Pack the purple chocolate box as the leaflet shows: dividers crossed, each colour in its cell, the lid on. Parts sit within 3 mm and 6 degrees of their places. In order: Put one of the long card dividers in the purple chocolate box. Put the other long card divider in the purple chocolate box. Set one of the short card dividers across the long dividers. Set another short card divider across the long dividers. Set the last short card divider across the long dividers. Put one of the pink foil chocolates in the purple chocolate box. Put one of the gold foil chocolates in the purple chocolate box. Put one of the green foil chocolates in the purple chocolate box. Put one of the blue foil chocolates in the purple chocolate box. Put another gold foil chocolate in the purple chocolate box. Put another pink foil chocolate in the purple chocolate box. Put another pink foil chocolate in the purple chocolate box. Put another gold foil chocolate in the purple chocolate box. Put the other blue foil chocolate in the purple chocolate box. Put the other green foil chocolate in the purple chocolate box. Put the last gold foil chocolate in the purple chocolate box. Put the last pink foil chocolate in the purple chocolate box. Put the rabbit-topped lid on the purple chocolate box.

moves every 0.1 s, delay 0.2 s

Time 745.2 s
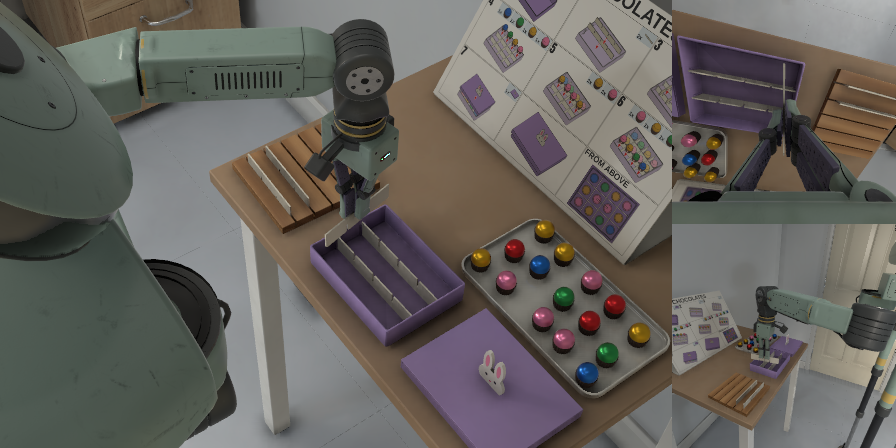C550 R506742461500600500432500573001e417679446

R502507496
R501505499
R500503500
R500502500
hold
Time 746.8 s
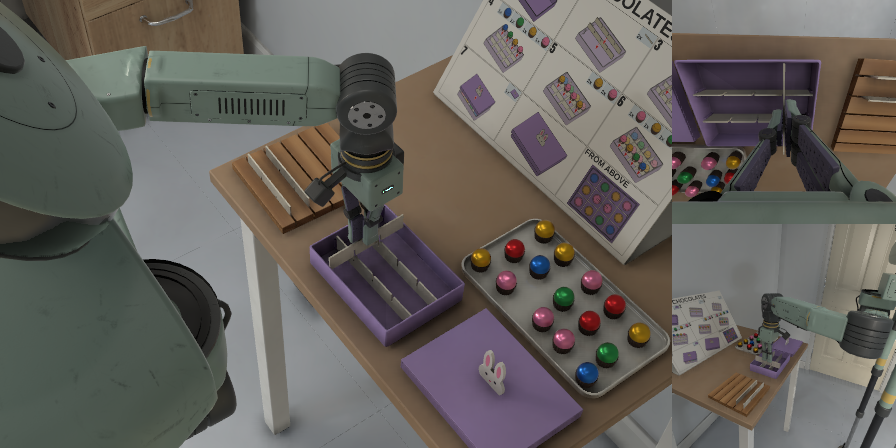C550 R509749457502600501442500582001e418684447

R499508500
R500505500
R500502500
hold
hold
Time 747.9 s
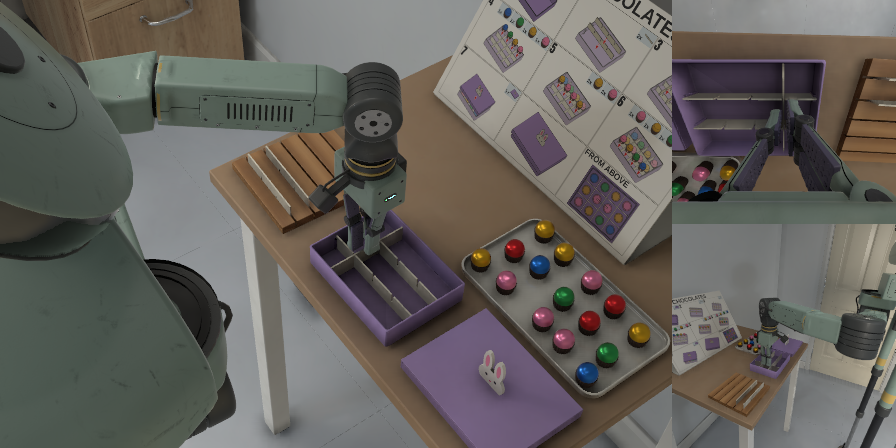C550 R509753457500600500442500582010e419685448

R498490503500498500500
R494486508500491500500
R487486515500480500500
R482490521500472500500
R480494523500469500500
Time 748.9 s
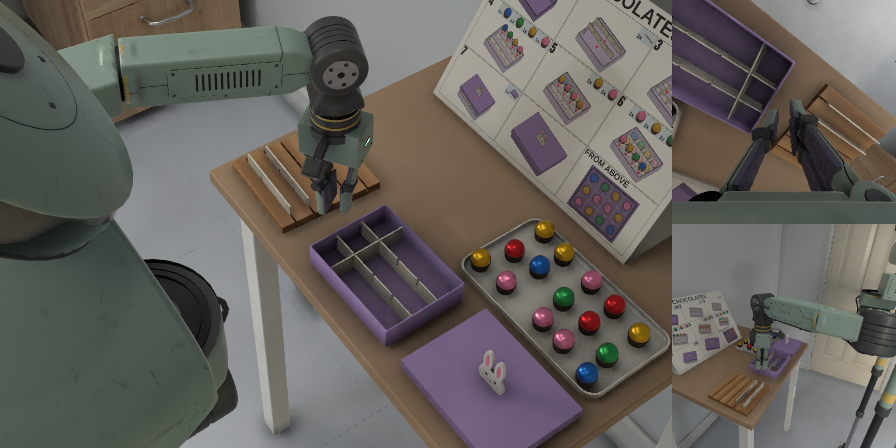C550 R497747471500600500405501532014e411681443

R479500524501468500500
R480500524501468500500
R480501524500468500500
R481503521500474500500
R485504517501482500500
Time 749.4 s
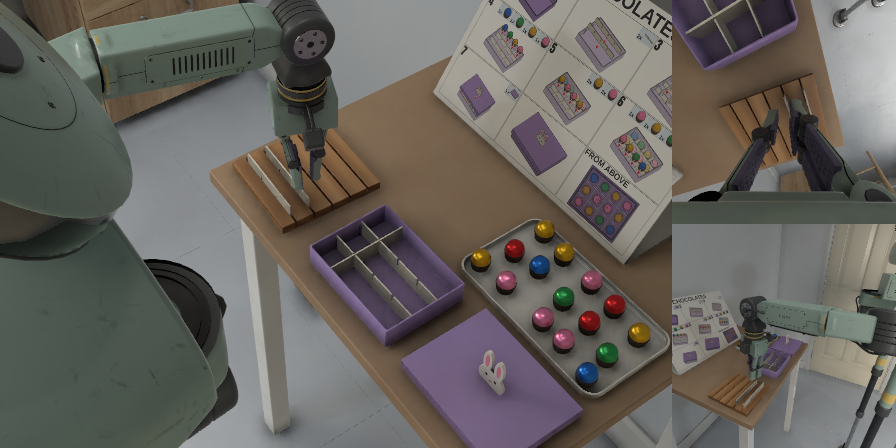C550 R487747484500600500404500474014e408679441

R491505511501491500500
R497505505
R500504501
R501503499
R500502499
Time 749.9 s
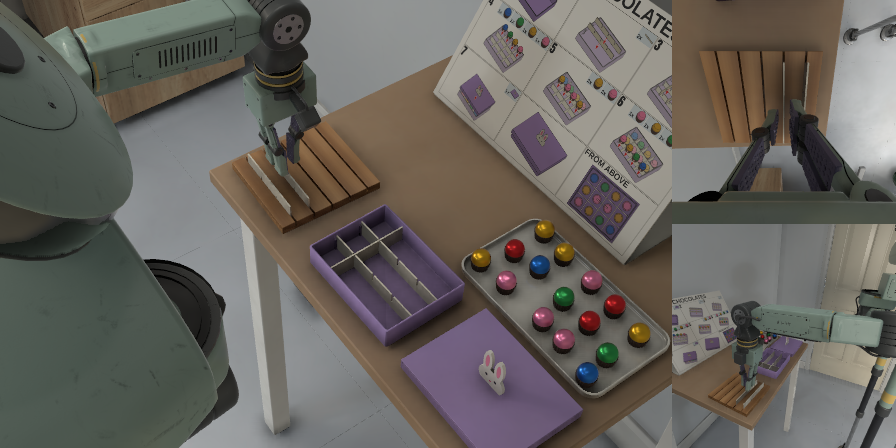C550 R480749492500600500415500447014e406680440

hold
hold
hold
R500506500
R500511500
R500512500
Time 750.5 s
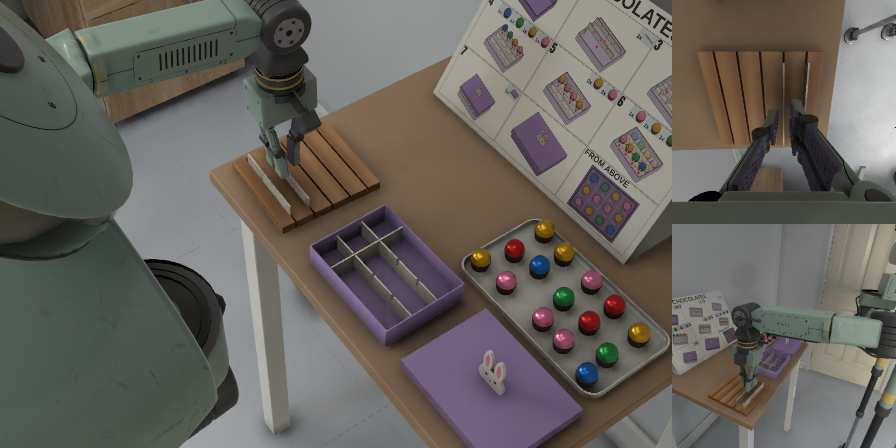C550 R480750492500600500415500447014e406680440

R500509500
R500506500
hold
R500501500
hold
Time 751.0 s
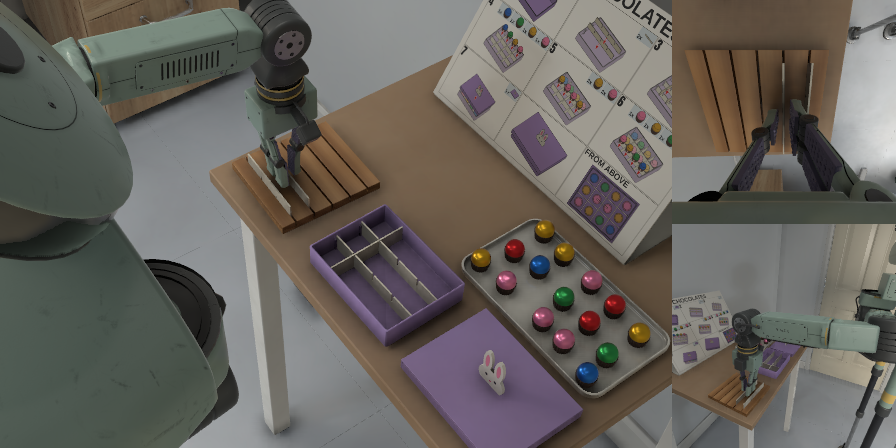C550 R480755492500600500415500447014e406683440

hold
R500500500500500500486
hold
hold
hold
hold
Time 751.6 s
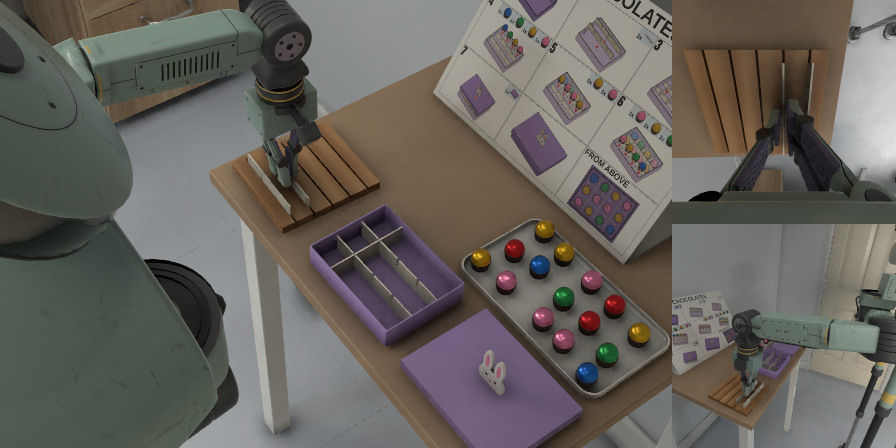C550 R480755492500600500415500447003e406683440

hold
R500496500
R500488499
R503477495500505500500
R509468489500514501500
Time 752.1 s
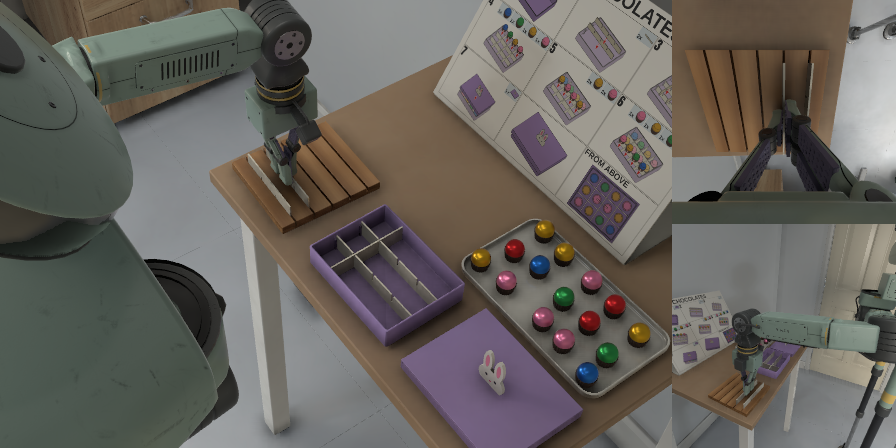C550 R480754492500600500415500447001e406683440

R517472481499523501500
R523483473499530500500
R527493467500534500500
R528498466500534500500
R528500467499533500500
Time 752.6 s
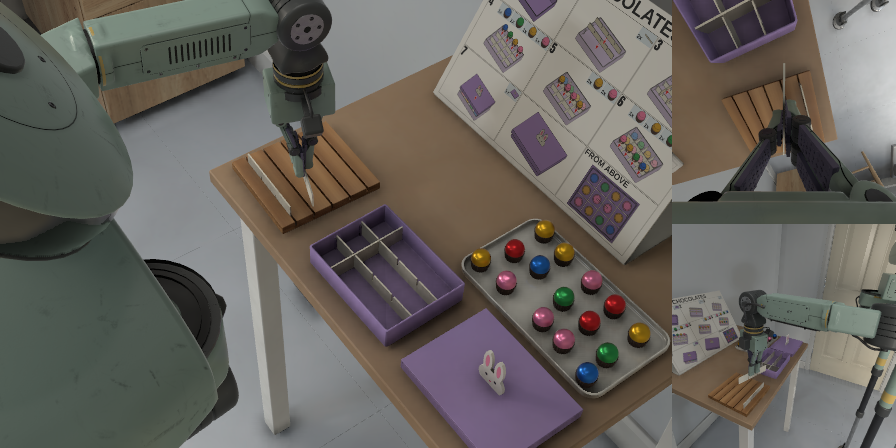C550 R488742482500600500402500483001e408677440

R529501466499534500500
R529500466500534500500
R529500466499534499500
R528501466499534500500
R527503467500533500500
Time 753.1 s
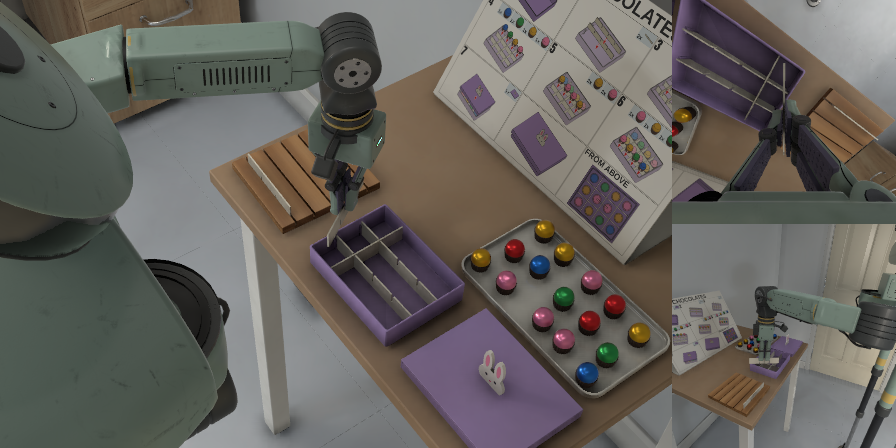C550 R502741465500600501408499539001e414678444

R523506472500527500500
R517509480499518499500
R509509490499509499500
R503507496
R500505499
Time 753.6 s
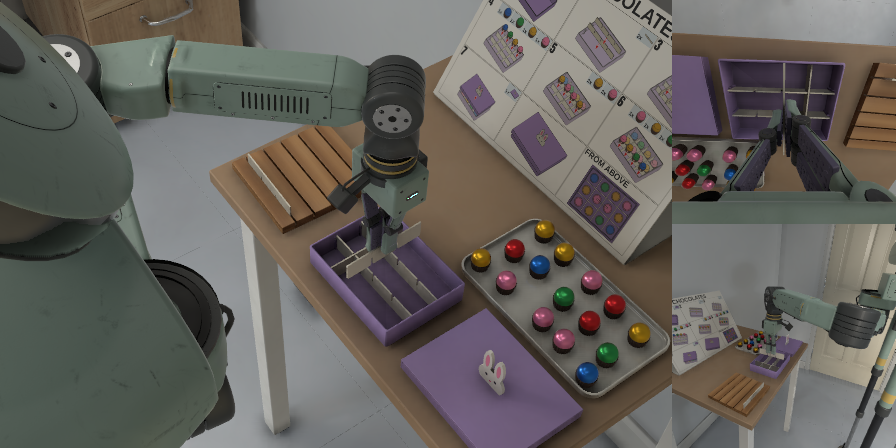C550 R515744449500600500441500581001e424680450

R500503500
R500502500
hold
hold
hold
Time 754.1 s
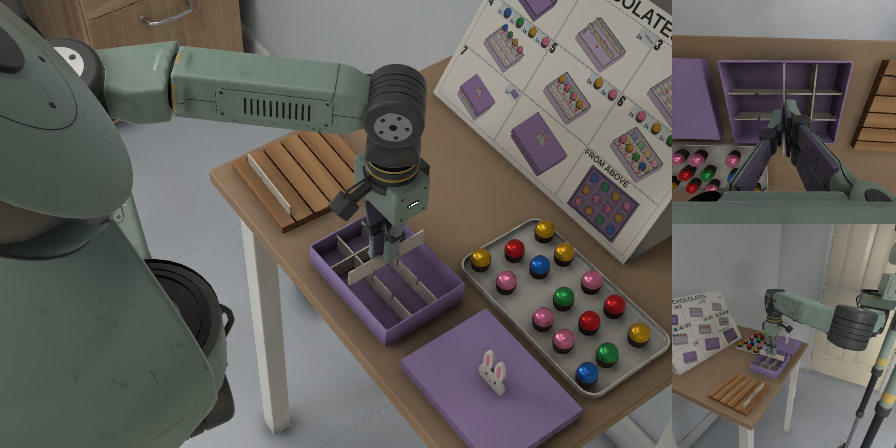C550 R515746448500600500442500582001e424682450

R500501502502500498500
R500502502504500496500
R498504500
R498506499
R500506500498500502500
R502505501497500504500
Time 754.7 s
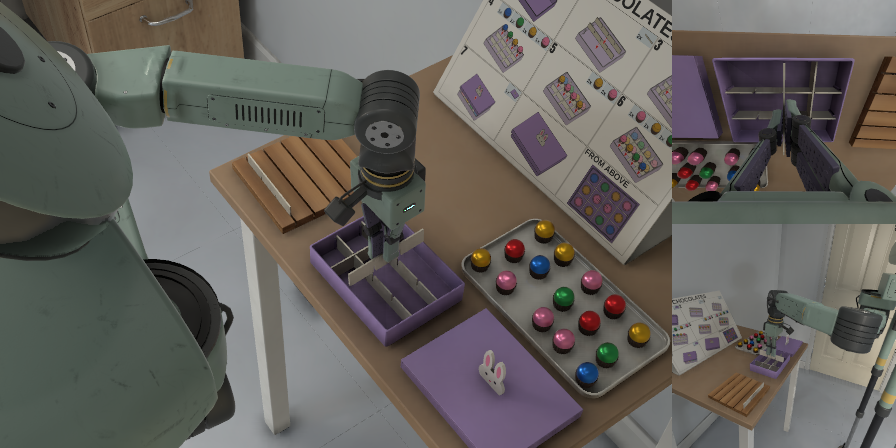C550 R515747449504600503442500582001e422683449

R501506501497500503500
R500508501
R500509500
R500508500
R500505500
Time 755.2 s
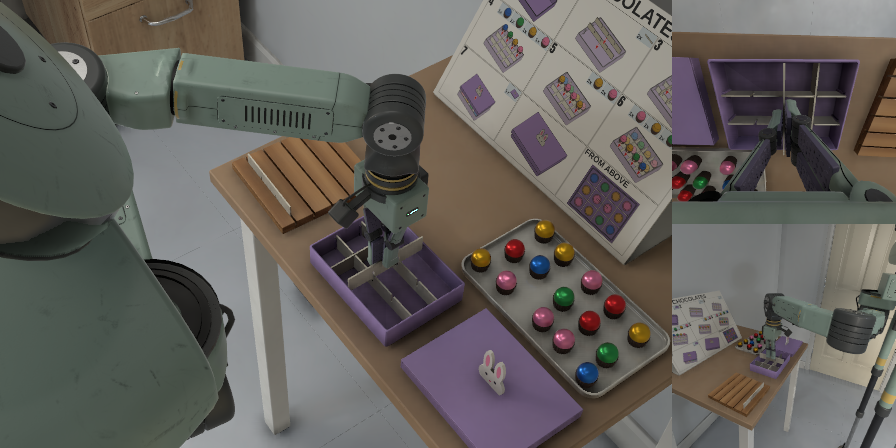C550 R515750449500600500442500582001e424684450

R500502500
hold
hold
R500500500500500500510
R500500500500500500508
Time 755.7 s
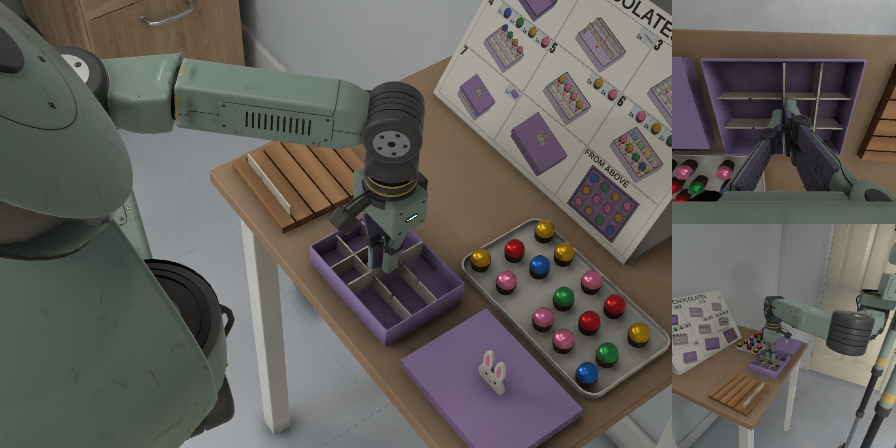C550 R515753449500600500442500581001e424685451

hold
hold
R499497501500499500500
R497490502500498500500
R491485508500491501500
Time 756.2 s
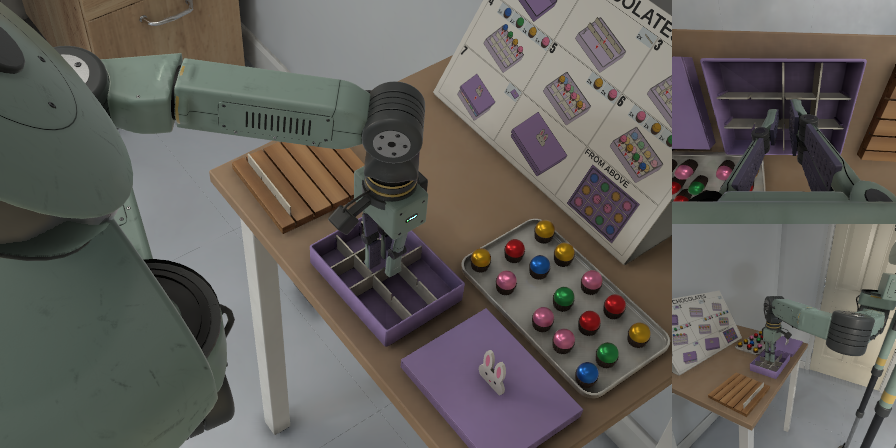C550 R515753449500600500442500581014e424685451

R482485517500480501500
R474489524500472500500
R470495526500469500500
R469498528500468500500
R471500528500468500500
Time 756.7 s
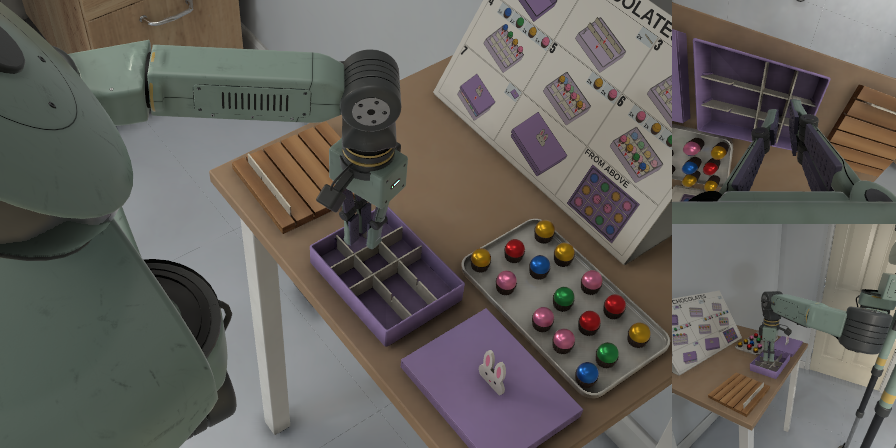C550 R506747457500600500419500559014e418681447

R470500528500467500500
R470500527500468500500
R469500528500467501500
R471500527500469501500
R470501527501468500500
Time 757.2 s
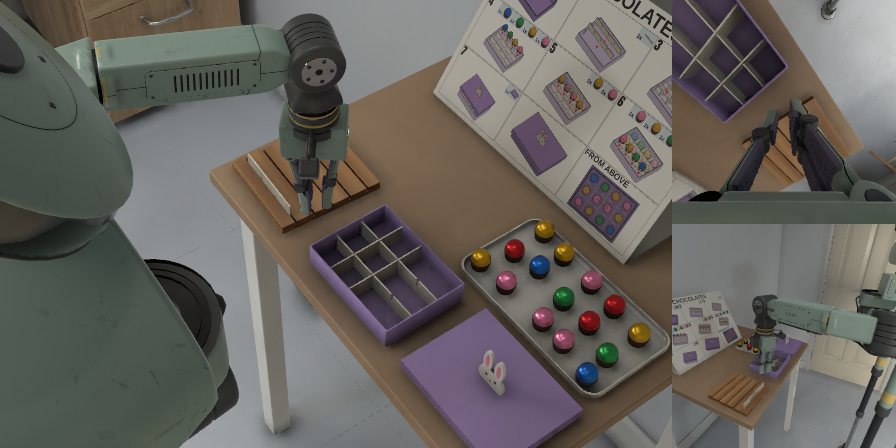C550 R490747472500600499400500502014e407680440

R470502527501468500500
R474502524500474500500
R481503518500483501500
R489505509501492501500
R495505504
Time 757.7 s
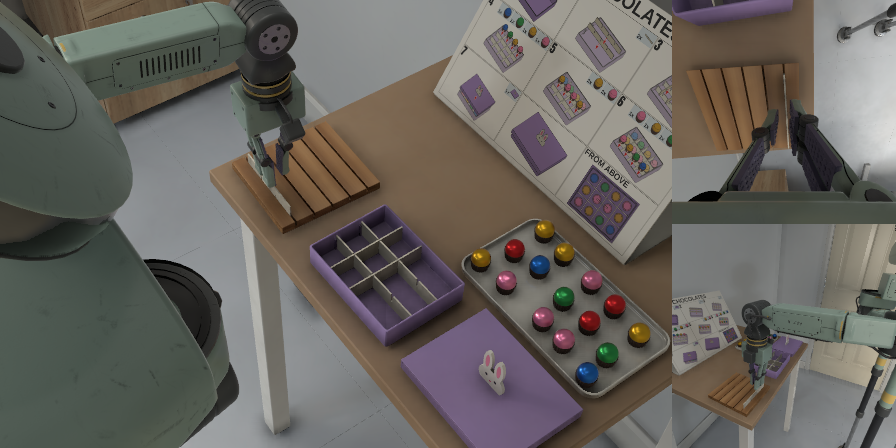C550 R476747486501600499413500451014e401679436

R499504501500500500500
R501503500
hold
R500501500
hold
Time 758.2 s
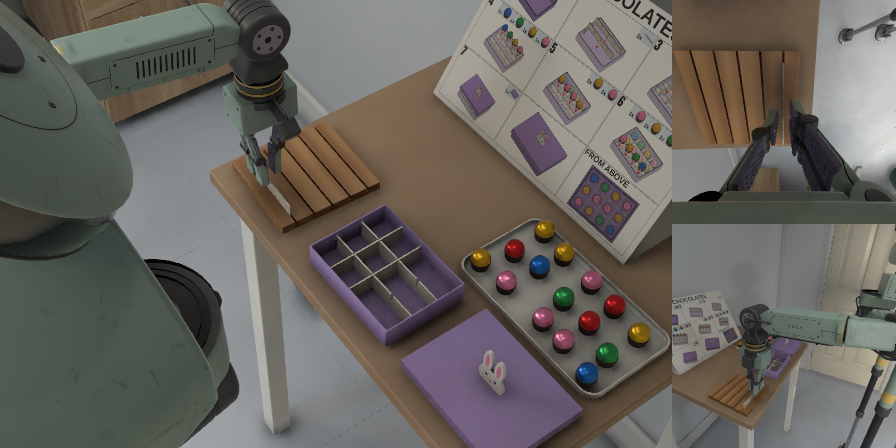C550 R474750488500600500415500447014e401680436

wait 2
R500506500
R500511500
R501512500
R500509500
R500506500
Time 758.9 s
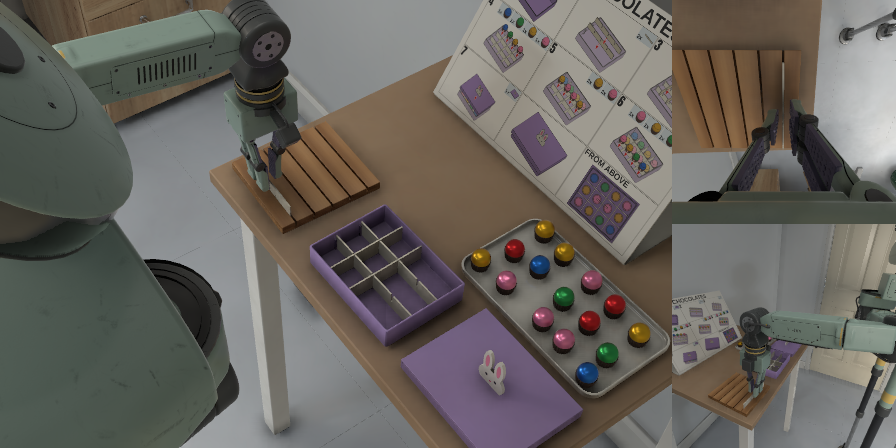C550 R474752488500600500415500447014e401681436

hold
R500501500
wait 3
R500500500500500500486
hold
hold
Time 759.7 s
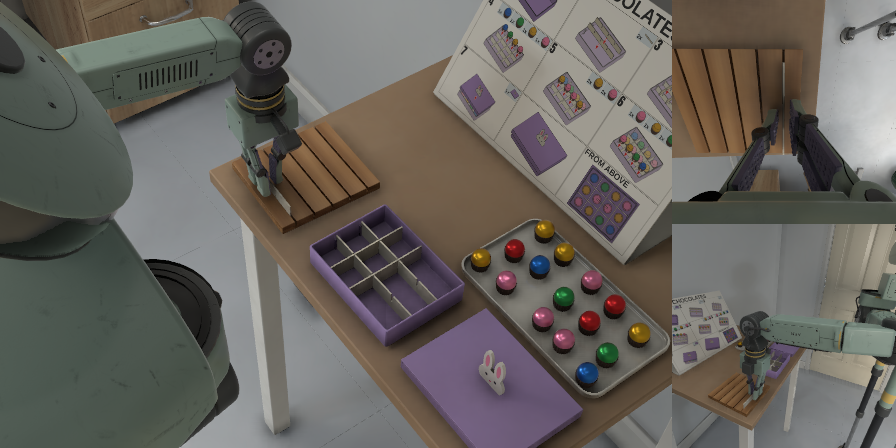C550 R474755488500600500415500447014e401683436

hold
hold
hold
hold
hold
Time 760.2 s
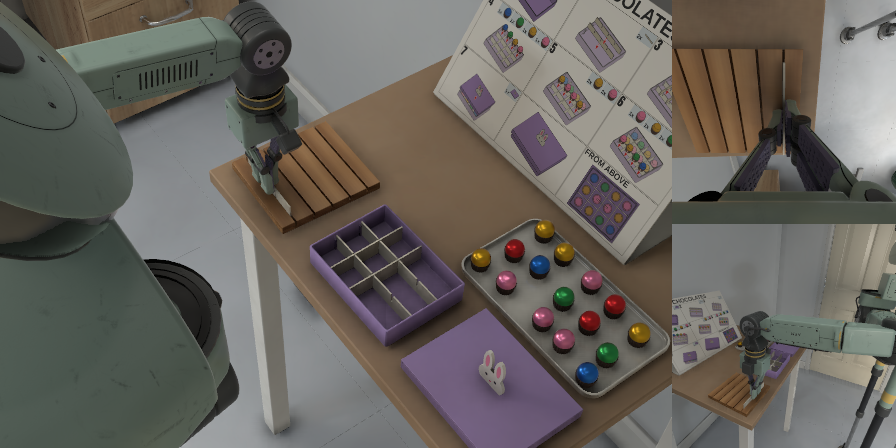C550 R474755488500600500415500447001e401683436

R500495499
R500487499
R505478495500505500500
R513470488500515500500
R523472478500524500500
R532483469500530500500
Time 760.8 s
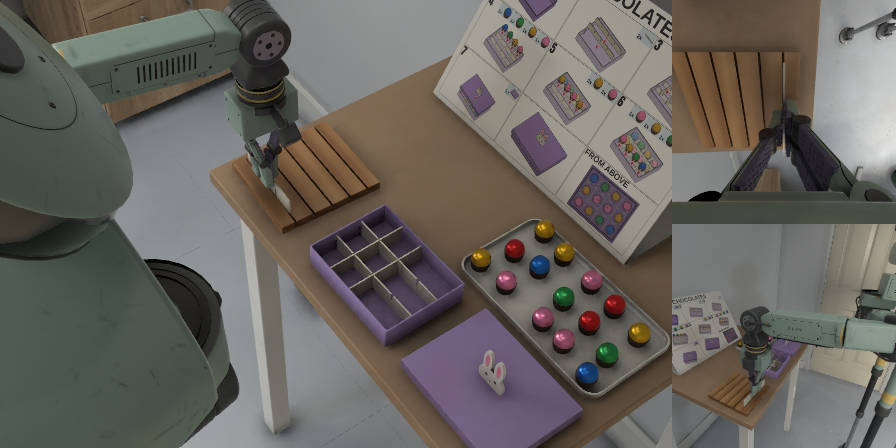C550 R474751488500600500415500448001e401680436

R537494464500533500500
R538499463499534500500
R538500462499535500500
R540500462499535500500
R539501463499534500500
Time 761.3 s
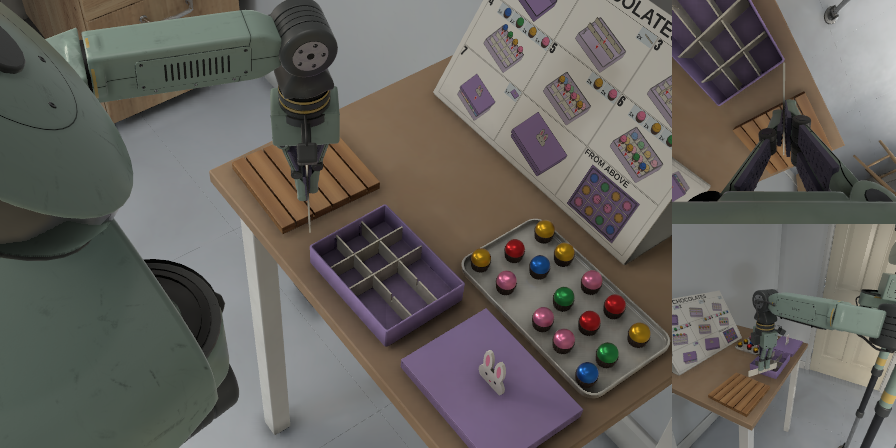C550 R491742471500600501400500501001e406677439

R539501462499535499500
R537501463500533499500
R537502463500533500500
R532505469500527500500
R522508479499517499500
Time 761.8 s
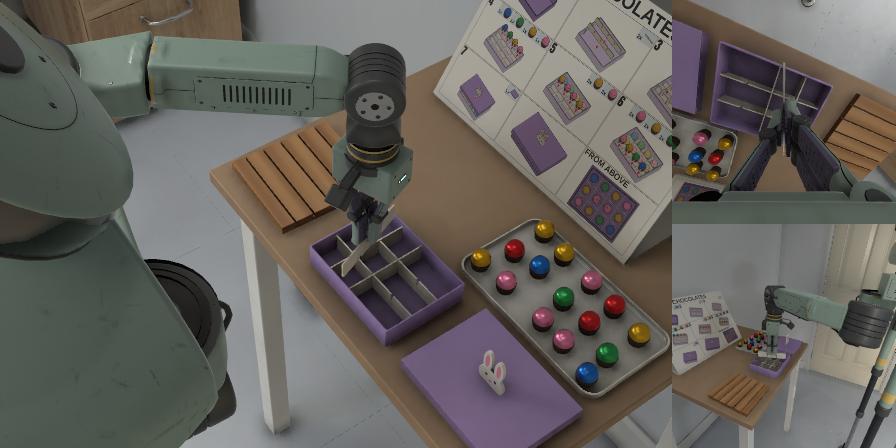C550 R511742450500600500421500561001e421678448

R511508490499508499500
R504506497
R501505499
R500503500
R499502500
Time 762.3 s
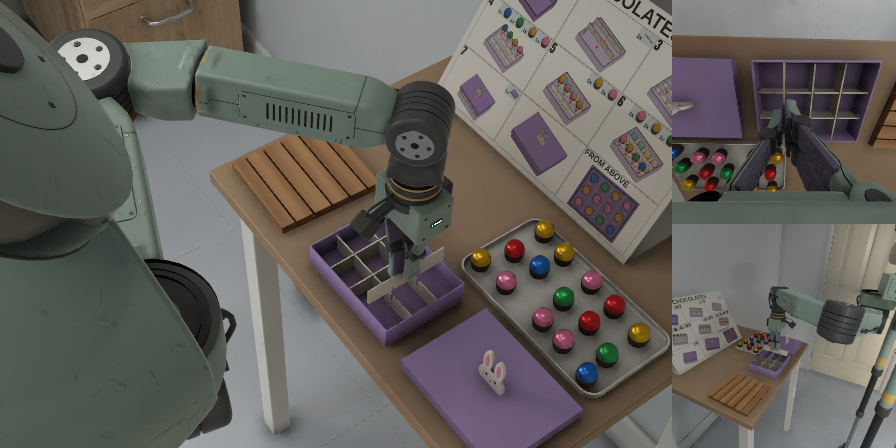C550 R521745440500600500442500582001e431681452

hold
hold
hold
R500501501502500498500
R499502502504500496500
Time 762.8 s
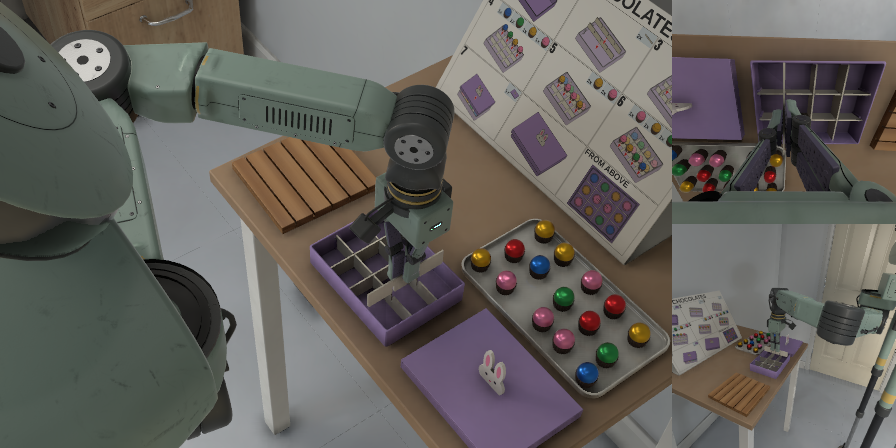C550 R521746440500600500442500581001e431681452

R498504501503500496500
R498505499
R500506499498500502500
R502505501497500505500
R502507501497500504500
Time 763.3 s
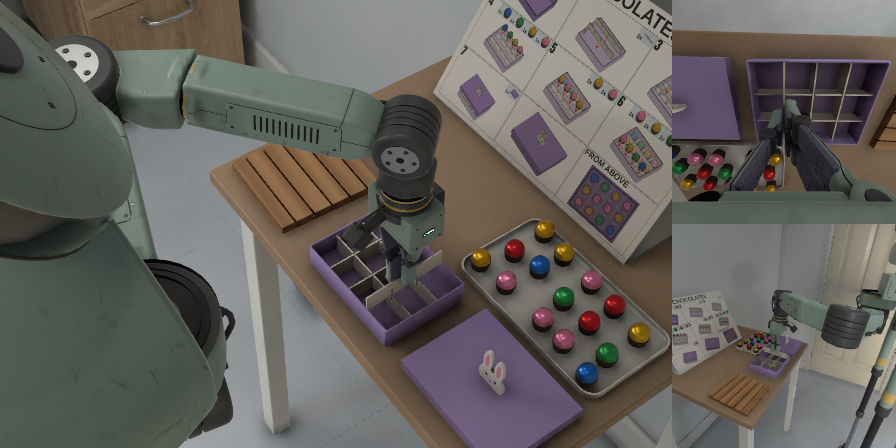C550 R520748440505600503442500581001e428682452

R501509501
R500509500
R500507500
R500505500
hold
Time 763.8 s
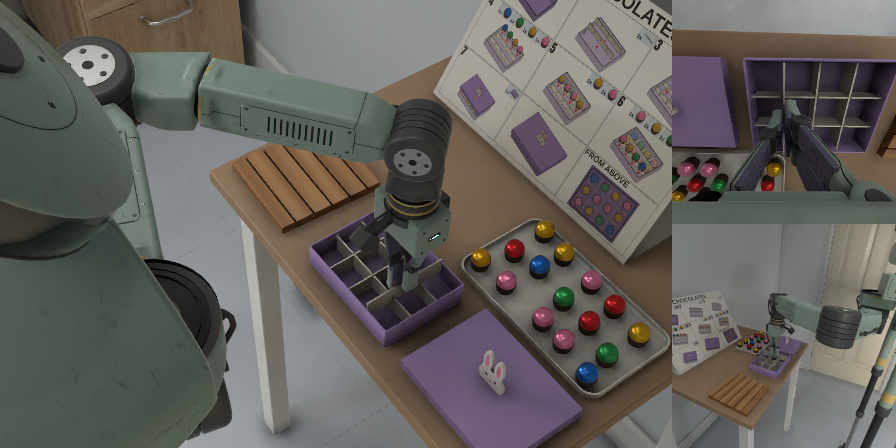C550 R521752441500600500442500581001e432684453

R500501500
hold
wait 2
R500500500500500500510
R500500500500500500508
hold
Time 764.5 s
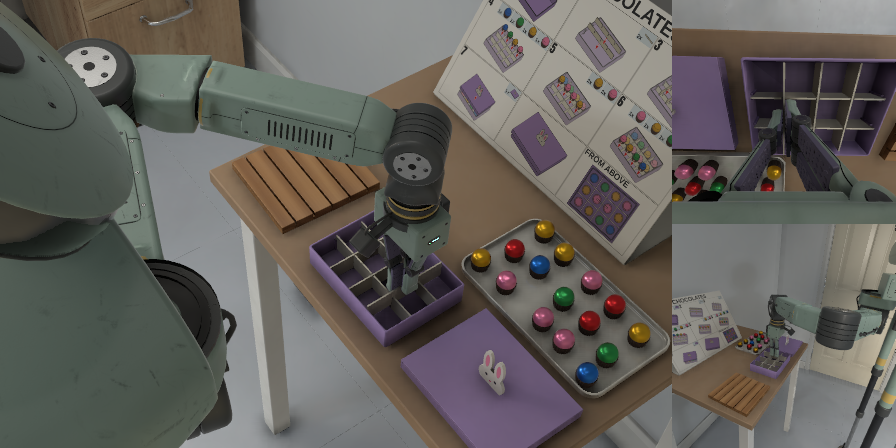C550 R521753441500600500442500581001e432684453

hold
R500496500500500500517
R502490500
R510484501
R523481503
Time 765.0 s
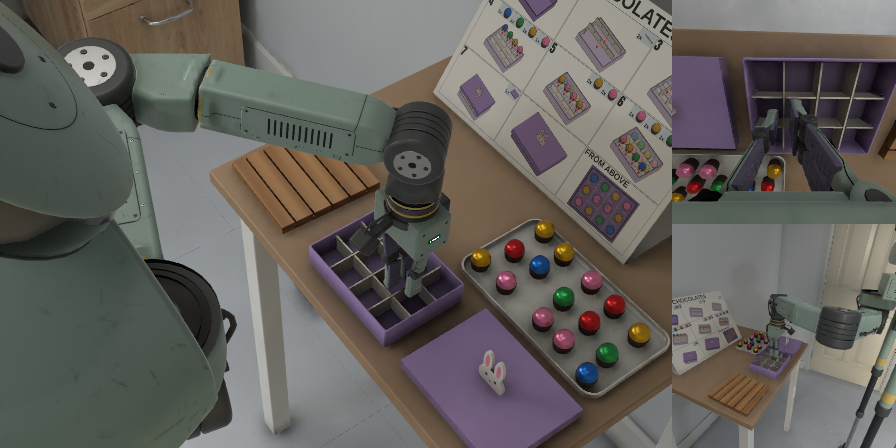C550 R521752441500600500442500581016e432684453

R537484505
R549492505
R553499505
R552504506
R541508505
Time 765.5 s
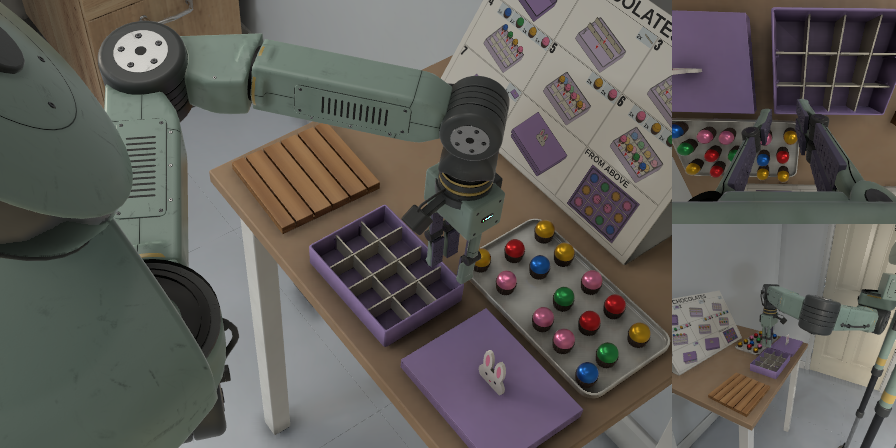C550 R539745442500600500442500581031e446681456

R525511503501501499500
R511511501
R503508501
R501505500
R500503500500500500500
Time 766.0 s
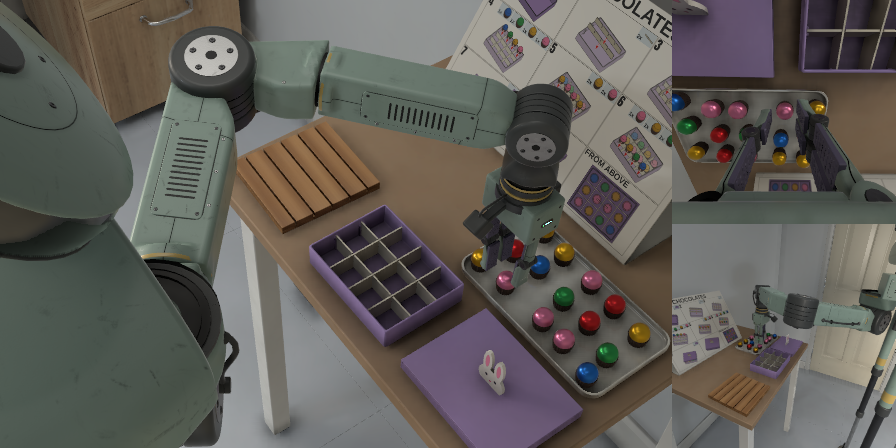C550 R554750443500600500443500582031e465683456

hold
hold
hold
R498506500
R498511499
R498511499
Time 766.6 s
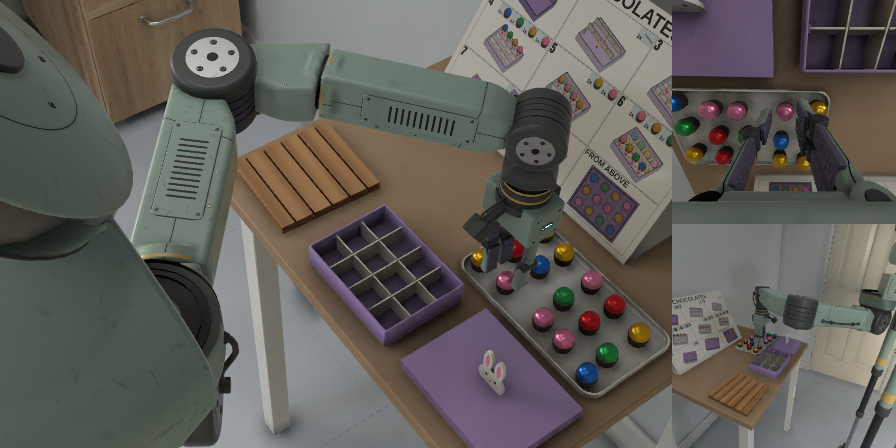C550 R554751443500600500443500582031e465684457

R499509499
R500505500
R500502500
hold
R500500500500500500493
